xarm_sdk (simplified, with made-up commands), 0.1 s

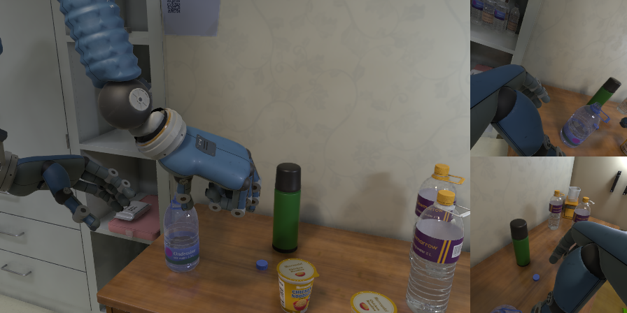R 653 -343 206, 33 30 -90, 65 -76 -1, 70, tips 27 8 198, 27 138 200, 10 70 120, -18 64 106. L 554 -82 149, 34 -74 -58, -91 -42 0, 119, tips 26 -2 198, 37 -147 200, 7 -147 200, -22 -149 194. Camera 74 -879 583, 72 61 -33, 65 -76 1
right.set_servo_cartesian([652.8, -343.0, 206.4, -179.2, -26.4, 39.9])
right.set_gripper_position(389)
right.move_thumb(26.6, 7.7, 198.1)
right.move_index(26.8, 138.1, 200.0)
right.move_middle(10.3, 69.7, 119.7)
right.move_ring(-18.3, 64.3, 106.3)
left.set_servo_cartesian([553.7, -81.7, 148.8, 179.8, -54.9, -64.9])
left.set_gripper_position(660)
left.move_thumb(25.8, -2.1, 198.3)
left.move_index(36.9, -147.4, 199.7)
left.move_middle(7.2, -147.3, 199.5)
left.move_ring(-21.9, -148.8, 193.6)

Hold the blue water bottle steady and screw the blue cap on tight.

right.set_servo_cartesian([691.8, -364.4, 202.2, -180.1, -17.3, 40.2])
right.set_gripper_position(314)
right.move_thumb(26.5, 18.2, 198.0)
right.move_index(26.8, 127.0, 200.0)
right.move_middle(10.2, 69.7, 119.5)
right.move_ring(-18.3, 64.3, 106.2)
left.set_servo_cartesian([553.7, -81.7, 148.7, 179.8, -54.9, -64.9])
left.set_gripper_position(662)
left.move_thumb(25.9, -1.7, 198.2)
left.move_index(36.8, -147.6, 199.7)
left.move_middle(7.2, -147.5, 199.5)
left.move_ring(-21.9, -148.3, 193.7)
